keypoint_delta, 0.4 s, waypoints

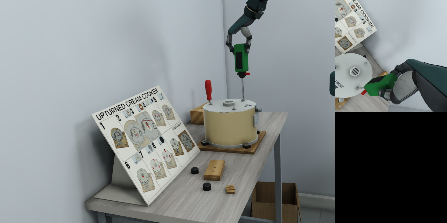R 277 137 1397, 16 97 20, -89 5 45, 34, tips 24 22 124, 22 72 125, 8 70 125. Base. Camera 499, -2 25 97, 100 10 0

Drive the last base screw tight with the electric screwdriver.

R500504500488500507514499493t500543480i498475493m498482492 B500500500
